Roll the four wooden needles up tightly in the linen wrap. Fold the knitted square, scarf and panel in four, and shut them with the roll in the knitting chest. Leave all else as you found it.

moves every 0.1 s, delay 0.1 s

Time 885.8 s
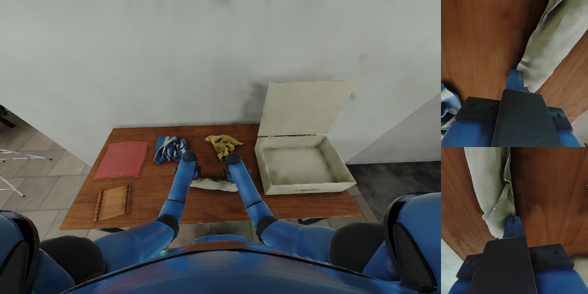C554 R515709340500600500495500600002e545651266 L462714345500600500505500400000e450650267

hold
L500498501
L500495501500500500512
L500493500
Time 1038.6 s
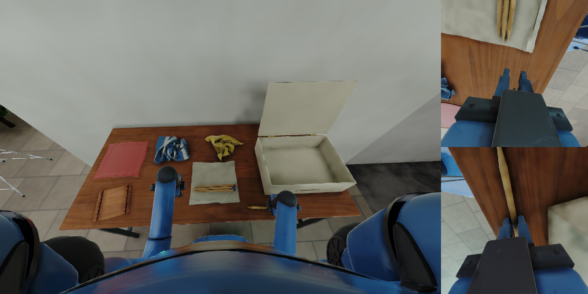C554 R569713301500599511502489599017e546650218 L447693315500600505505505400023e446654235

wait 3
R500500500500500500497
R500500500500500500497
R500500500500500500497
R500500500500500500497
R500500500500500500497
R500500500500500500497
R500500500500500500497
R500500500500500500497
R500500500500500500497
R500500500500500500497
R500500500500500500497
R500499500500500500497
R499494500500500500497
R499488499500500500497
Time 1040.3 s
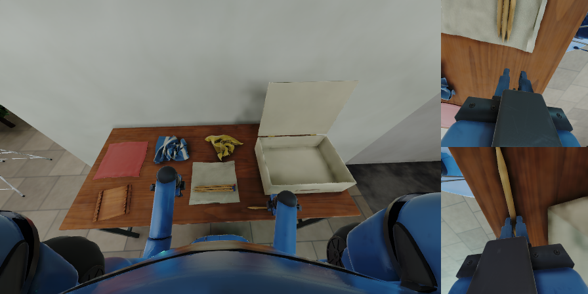C554 R569712301500599511502489599011e546650218 L447693315500600505505505400023e446654235

R498482499500500500497
R495478499500500500497
R487478500499500500497
R478482501499500500497
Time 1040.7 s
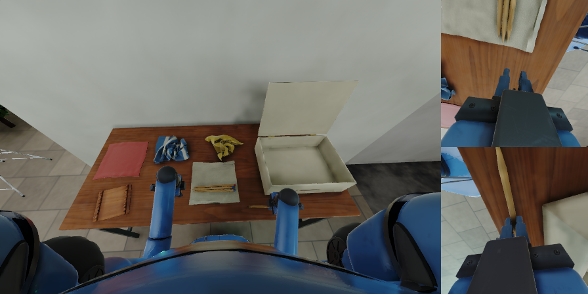C554 R566704301500599510502490599011e548650217 L447693315500600505505505400023e446654235

R472488502499499500497
R470494502499499500497
R468496503
R468496503499499501497
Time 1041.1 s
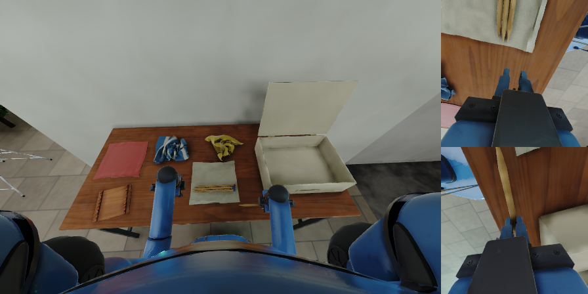C554 R553700302501600509501491600011e555650217 L447693315500600505505505400023e446654235

R468496503498499501497
R468496504498499501497
R467496504499499500497
R467496503499499500497
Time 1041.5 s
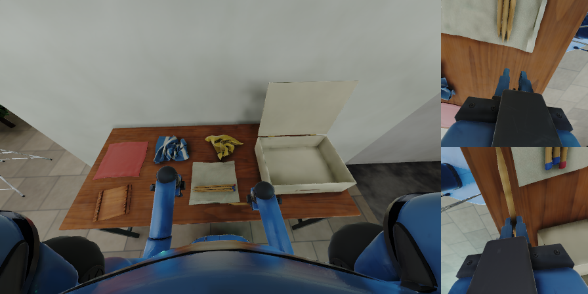C554 R539698303500600507500493600011e560652223 L447693315500600505505505400023e446654235

R468496503499499501497
R469496505499499501497
R470498509498499500497
R471500514498499500497
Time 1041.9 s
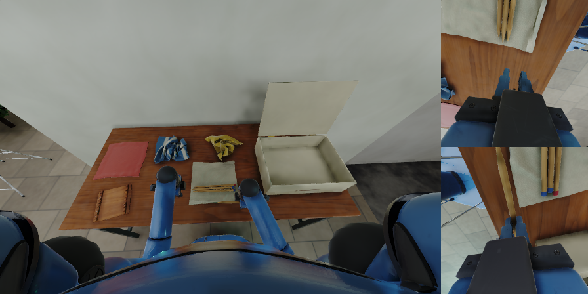C554 R527697305500600506498494600011e561653229 L447693315500600505505505400023e446654235

R472501517499500501497
R473501519499500501497
R474501519499499501497
R475502519499499500500
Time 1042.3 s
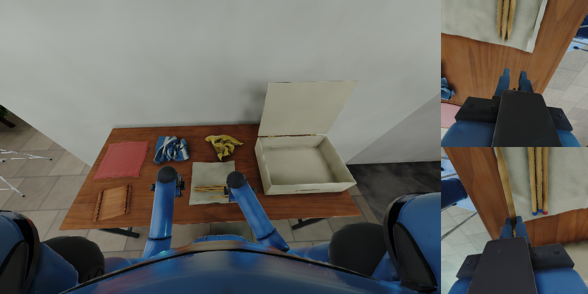C554 R513697313500600503498497600011e554654244 L448693315500600505505505400023e446654235

R475502520499499500500
R475501520499499500497
R475501520499499500497
R475502519499500500497
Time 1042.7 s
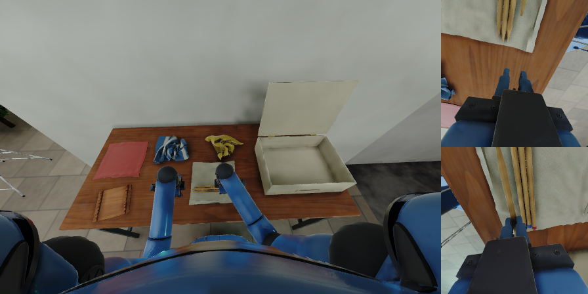C554 R502698322501600501496499600011e546653256 L448693315500600505505505400023e446654235

R475503519499500501497
R476505518500499501497
R482511514500499500500
R489517508500500500497
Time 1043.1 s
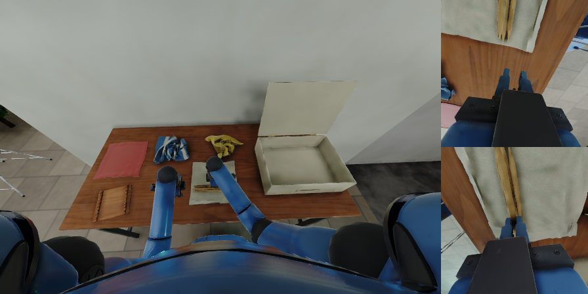C554 R492702329501600500495500600011e539651265 L448693315500600505505505400023e447654235

R496517503500500501497
R499513501500500501497
R500506500
R500501500500500500497
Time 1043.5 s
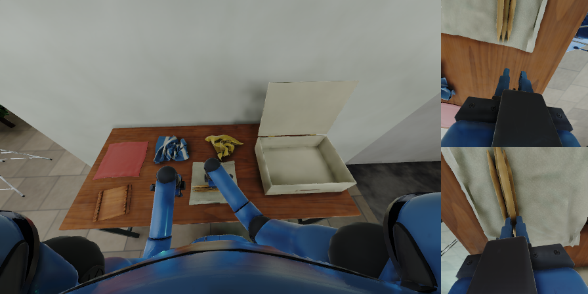C554 R491707330500600500495500600011e538650266 L447693315500600505505505400023e446654235

R500500500500500500497
L500500500
R501500499500500500497
R501499499500500500497
R500499500500500500497
R500500500500500500497
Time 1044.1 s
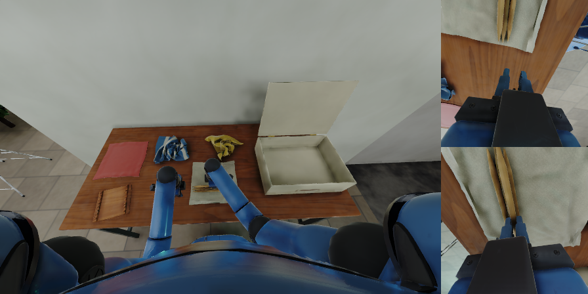C554 R491707330500600500495500600011e538650266 L448693315500600505505505400023e446654235

R500500500500500500497
R500502500500500500497
R500504500500500500497
R500505500500500500497
R500504500500500500497
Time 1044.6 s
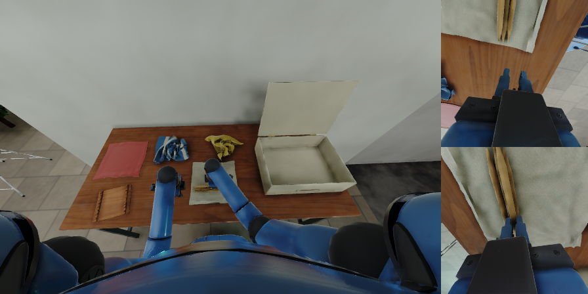C554 R491709330500600500495500600011e538650266 L448693315500600505505505400023e446654235

R500503500500500500497
R500502500501500500497
R500501500501500500497
R500501500500500500497
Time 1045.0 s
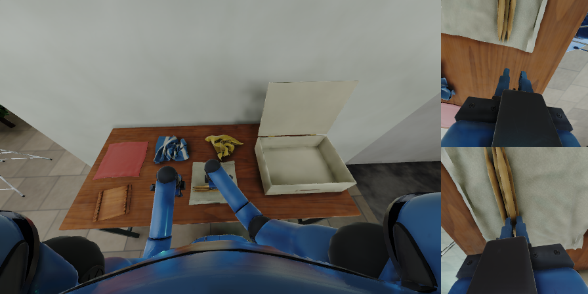C554 R491710330500600500495500600011e538650266 L448693315500600505505505400023e446654235

R500501500500500500497
R500500500500500500503
hold
R500500500500500500506
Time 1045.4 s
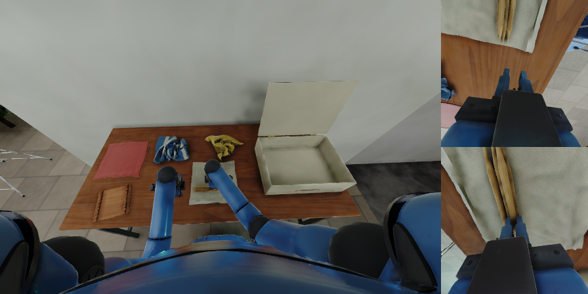C554 R491710330500600500495500600011e538650266 L448693315500600505505505400023e446654235

hold
hold
hold
hold
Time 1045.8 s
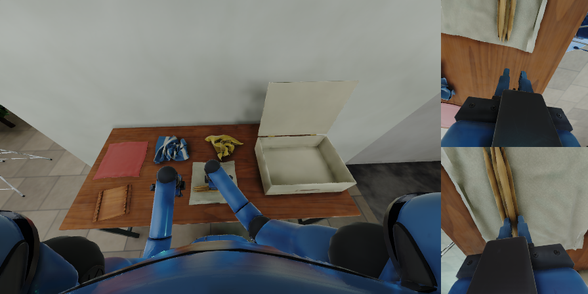C554 R491710330500600500495500600017e538650266 L448693315500600505505505400023e446654235

hold
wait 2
R500495500 L503501499
R500490499 L506502498
R502485498 L509504497499500500500
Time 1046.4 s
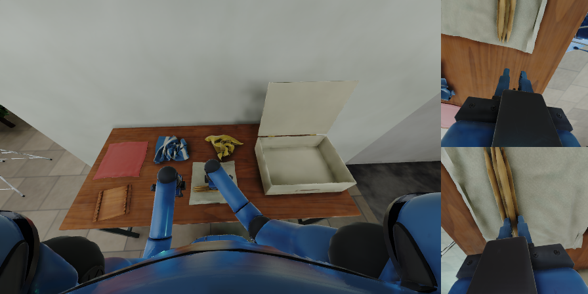C554 R491708330500600500495500600017e538650266 L449693315500600505505505400023e446654234

R504483497 L512505497
R510487492 L514506497499500500500
R516493487 L515506496
R520497485 L516506496499500500500
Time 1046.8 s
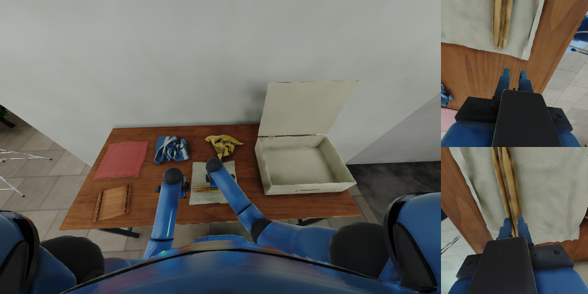C554 R495703327500600500495500600017e542652262 L455696313500600504505504400023e446654233

R521498484500500500503 L516507496
R520499484 L516507496499500500500
R520499484 L516507496499500499497
R520499484 L516506496499500499500
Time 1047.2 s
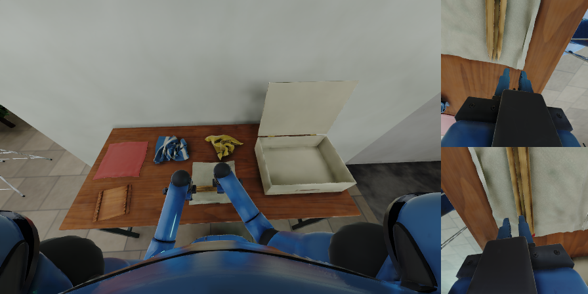C554 R503702321500600501495499600020e546653256 L461699312499600502505502400023e445654233

R520499484 L516506496498500500500
R518499486 L515506497
R516500488 L513506497
R513500490 L509504497
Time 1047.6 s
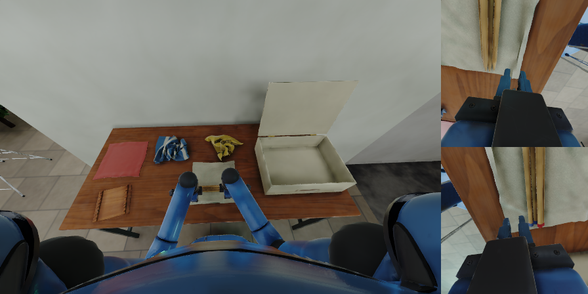C554 R512702314500600500495500600020e553654246 L468702310499600501505501400020e445654234

R509500492 L507503498
R504499496 L504502499499500499500
hold
R500500501 L499500500500500500500
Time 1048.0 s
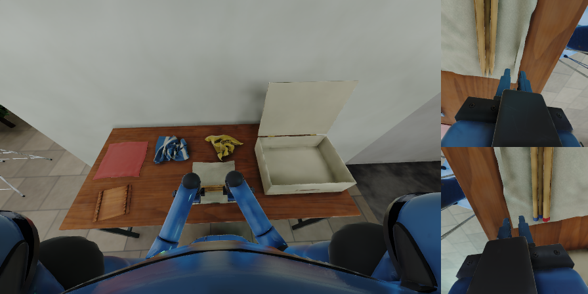C554 R515702312500600500495500600020e555654243 L470703310500600500505500400020e445654235

hold
L500499500
hold
hold
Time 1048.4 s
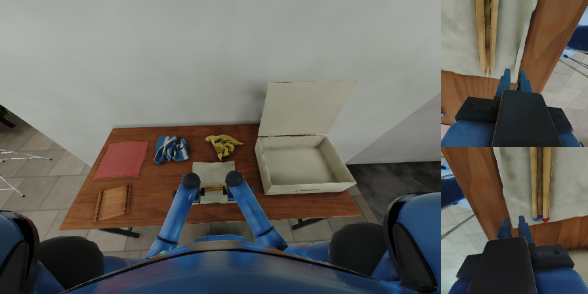C554 R515702312500600500495500600020e554654243 L470703310500600500505500400020e445654235

hold
R500509500 L500509500
R500518499 L500519499
R501521499 L500522499
R500520499 L500520499
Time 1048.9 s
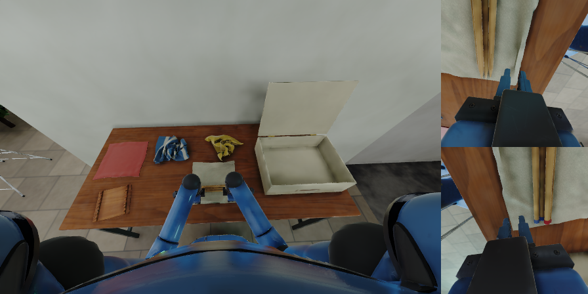C554 R515707312500600500495500600020e555654243 L470708309500600500505500400020e445654234

R500515500 L500514499
R500509500 L500508500
R500505500 L500505500
R500504499 L500504500
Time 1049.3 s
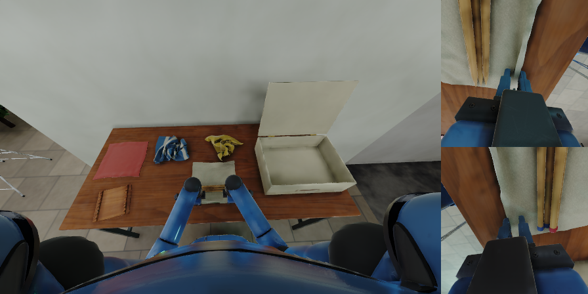C554 R515713312500600500495500600020e555654243 L470714309500600500505500400020e445654234

hold
R500501500 L500502500
hold
hold
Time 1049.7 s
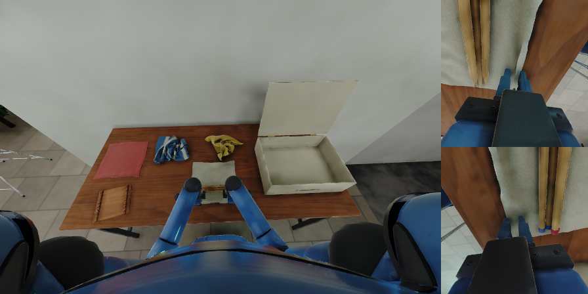C554 R515714312500600500495500600020e555654243 L470714310500600500505500400020e445654234

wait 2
R500501500
R500503500
R500503500
hold
L500503500
R500503501499499500496 L500503500500500500496
L500502500
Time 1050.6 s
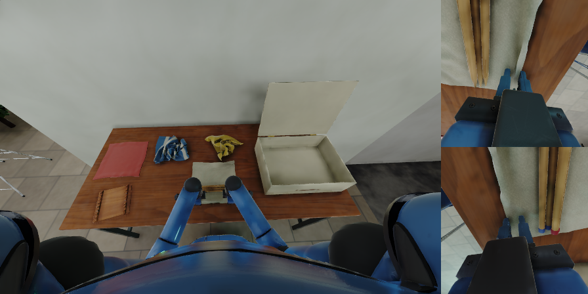C554 R515714312500600500495500600020e555654243 L470714310500600500505500400020e445654234

R500503500500500500495
R500502500
hold
hold
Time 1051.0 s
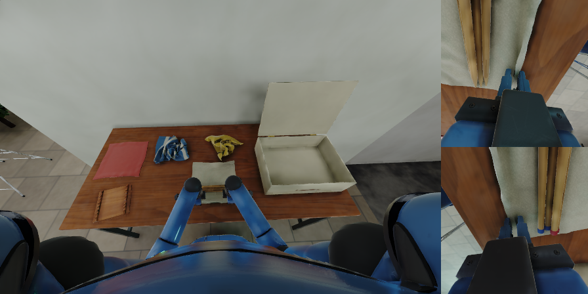C554 R515714312500600500495500600015e555654243 L470714310500600500505500400016e445654234

R500502501500500500496 L500502501500500500495
R500503502
R500503503500500500497 L500503502500500500497
R500502503 L500502503
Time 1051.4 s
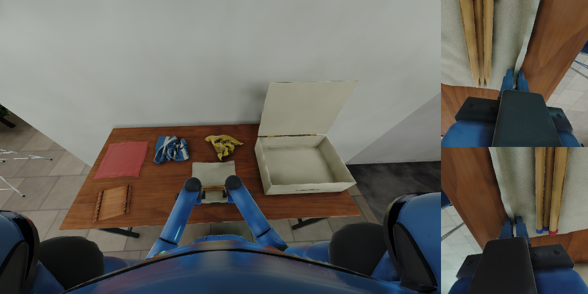C554 R515714313500600500495500600007e555654244 L470714310500600500505500400007e445654235

R500502503500500500497 L500502504500500500497
R500503503 L500503504
R501503503 L499503503
R501503503 L499502503
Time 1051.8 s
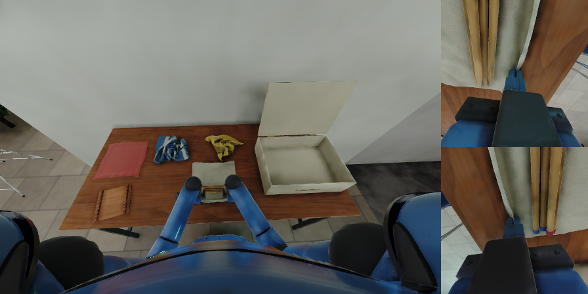C554 R515714314500600500495500600002e554654244 L470714311500600500505500400002e445654236

R500503503
R500503503 L500502503
R500503503 L500503503
hold
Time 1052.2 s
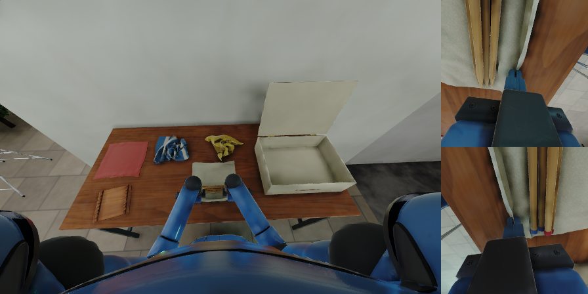C554 R515714315500600500495500600002e554654245 L470714312500600500505500400002e445654236

L499502501
R500502501
hold
hold
hold
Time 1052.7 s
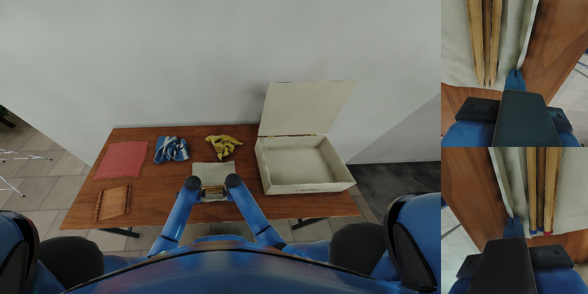C554 R515714315500600500495500600002e554654245 L470714312500600500505500400002e445654236

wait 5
R500500501 L500500502
R500497501 L499497502
R500493502 L499493503
R500490502 L499489503
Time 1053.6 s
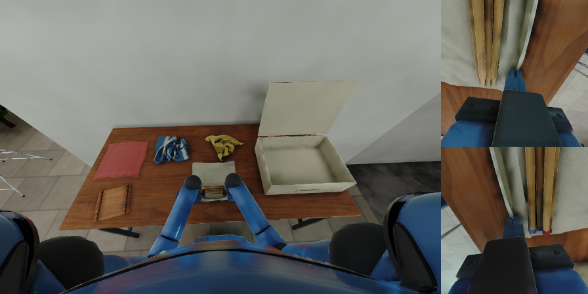C554 R515712315500600500495500600002e554654245 L470713312500600500505500400002e446654236

R500488504499500500500 L500487504499500500500
R500487506 L500487505
R500488508498500500500 L500488507498500500500
R500490509496500499500 L499489509497500500500
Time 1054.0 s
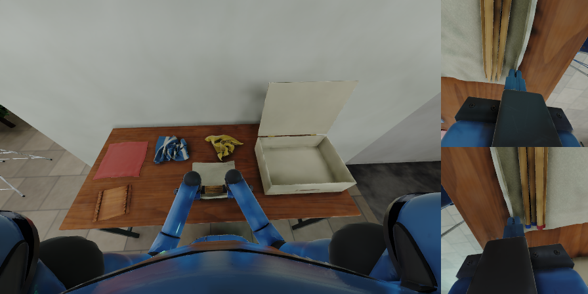C554 R515707317500600498495502600002e552654248 L470707315500600498505498400002e447654240

R500492510495500499500 L499491511495500500500
R499494511495500500500 L500493512494500500500
R499496512494500500500 L500495512494500500500
R500497512493500499500 L499496512494500500500
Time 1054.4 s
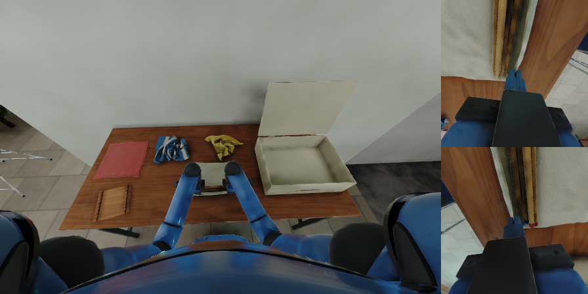C554 R514704322500600490495510599002e548653256 L469704320500600490505490401002e449654249

R500498512493500499500 L499498512493500499500
R499500512492500500500 L499500513492500499500
R499502512492500500500 L499502513491500500500
R500503512492500499500 L500503512491500500500
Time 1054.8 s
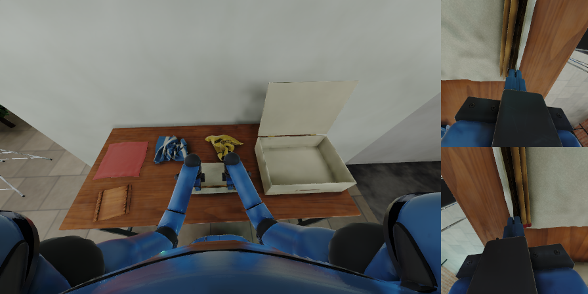C554 R514704327501598480495520598002e546652264 L469704325501598480505480402002e451653257

R500503510492500499500 L500503510492500500500
R499503508493500500500 L500503508493500500500
R499502506494500500500 L500502506494500499500
R500501504496500500500 L500501504496500499500
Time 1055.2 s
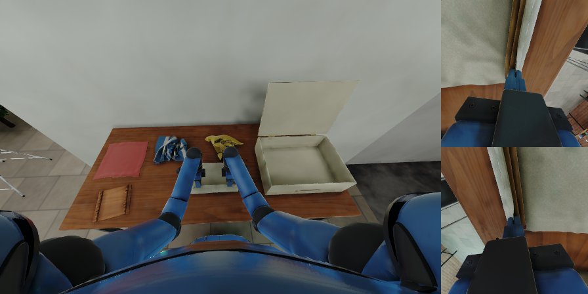C554 R514706331502595468495533594002e542648276 L469705329502594467504467406002e453649270

R501501501498500500500 L499501502498500500500
R500500500
hold
hold
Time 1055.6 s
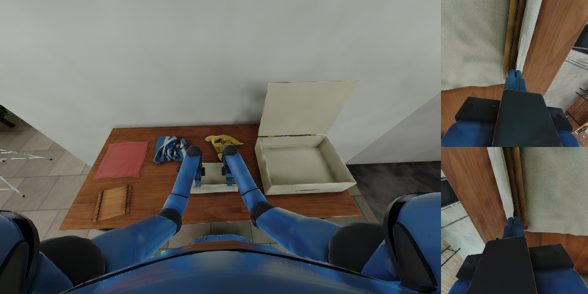C554 R514706332502594466495534594002e541647277 L469706330502594466504466406002e453648271

hold
hold
R501500498502500500500 L501500498502500500500
R501500497503500500500 L501499497504500500500
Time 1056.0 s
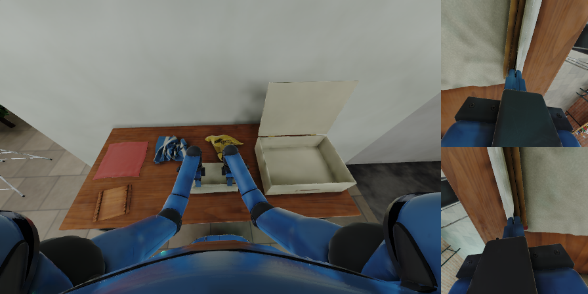C554 R514706331502594467495533594002e542647276 L469706329502594467504467406002e453649270

R500499495505500500500 L500499494505500500500
R500499493507500500500 L500499493506500501500
R500499490508500501500 L500499491508500501500
R500499489509500501500 L501499489509500500500
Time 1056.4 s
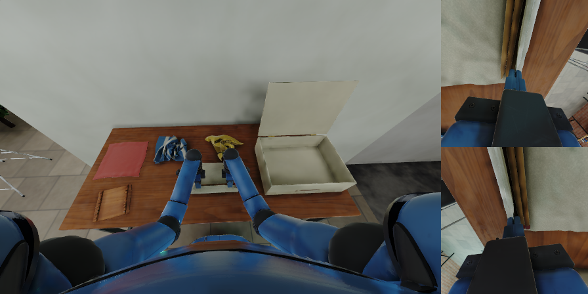C554 R514706329502597475495525597002e543649271 L469705327501597474505474403002e452650265

R501499488509500500500 L501500488509500500500
R501500488508500500500 L501501488508500500500
R500502488507500501500 L500502488507500500500
R500503489507500501500 L500503488507500501500
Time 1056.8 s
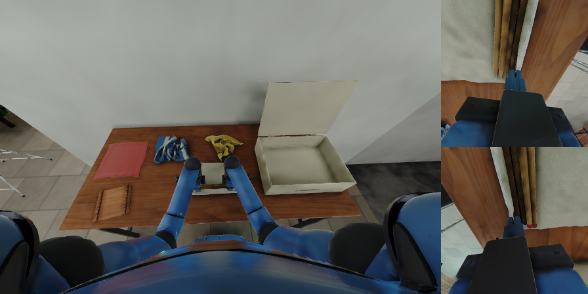C554 R514706324500599489495511599002e548653258 L469705322501599488505488401002e449654251

R501505489506500500500 L501504489506500501500
R501506488505500500500 L501506489505500500500
R500507489505500500500 L500507489505500500500
R501508490504500500500 L500508490504500500500
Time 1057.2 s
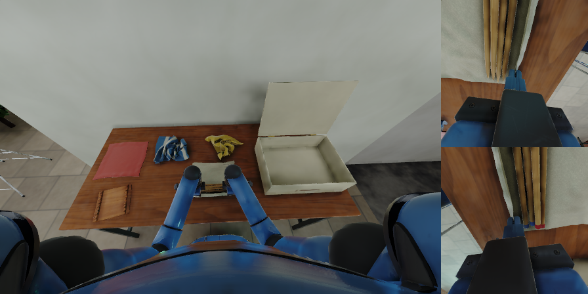C554 R515708319500600497495503600002e551654249 L469708317500600497505497400002e447654242

R501508491 L500509491503500500500
R500508493501500500500 L501508493
R500507495 L501506494
R500505496 L500505496
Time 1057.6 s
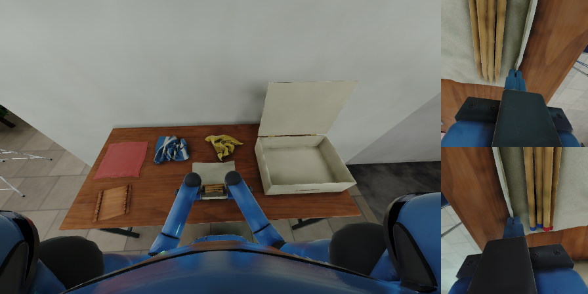C554 R515712315501600500495500600002e553654246 L470711313500600500505500400002e446654237

R500503498
R500501499
L500500500
hold
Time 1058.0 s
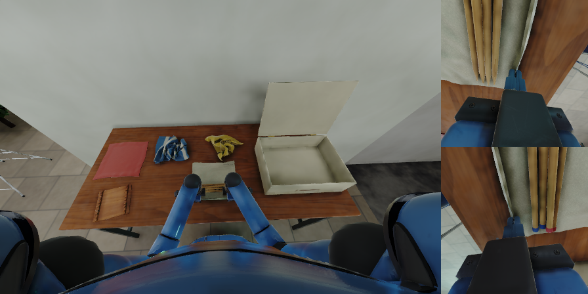C554 R515713315500600500495501600002e554654245 L470712313500600500505500400002e446654237

hold
hold
hold
R500500500501500500510
hold
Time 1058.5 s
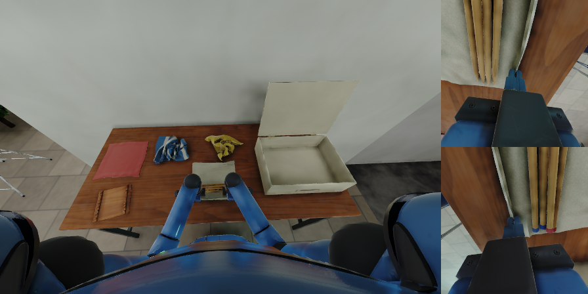C554 R515713315500600499495501600002e553654245 L470712313500600500505500400002e446654237

hold
hold
hold
hold
hold
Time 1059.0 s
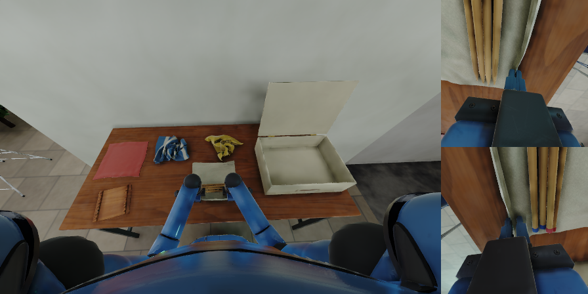C554 R515713315500600500495500600012e554654245 L470712313500600500505500400002e446654237

hold
R500497500
R500494500
R500490500
R500485500
R498484503499500500503
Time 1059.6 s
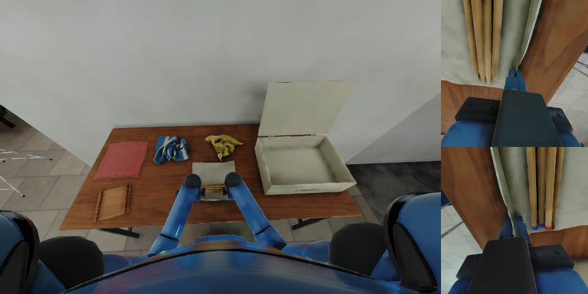C554 R515709315500600500495500600012e554654245 L470712313500600500505500400002e446654237

R494486509498500500500
R492491515497500500496
R491496518497500500500
R490499519497500500492
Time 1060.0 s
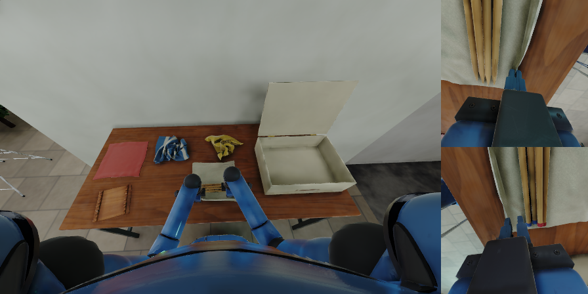C554 R513705318500600498495502600015e551654250 L470712313500600500505500400002e446654237

R490500519497500500500
R490500518497500500495
R490499518497500500500
R490501517498500500500
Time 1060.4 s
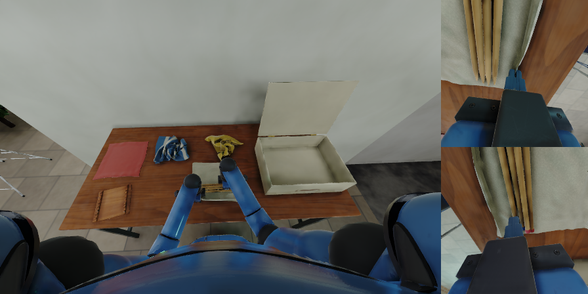C554 R508705328500600492495508600000e544652263 L470712313500600500505500400002e446654237

R492504514498500500500
R495507509
R498508504
R499506501
